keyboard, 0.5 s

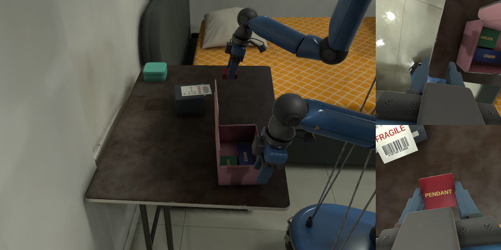R 137 712 1395, -26 97 3, 8 -1 100, 57. L 160 691 776, -20 96 17, 3 -17 99, 34. Camera 828, -3 57 82, 100 4 0

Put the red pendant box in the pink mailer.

R> a12 f1 s137 q1 x3
